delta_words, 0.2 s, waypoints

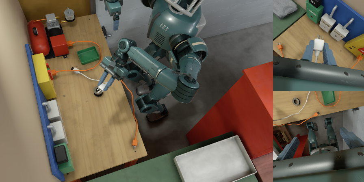R -23 920 808, 0 100 0, -35 0 94, 110. L -45 1028 516, -45 71 -54, -76 1 65, 24. Base. Camera 2099, 9 90 43, 100 -10 0

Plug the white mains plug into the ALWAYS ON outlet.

R right 0 L left 36 down 43 cw 9 close 23 B500500500
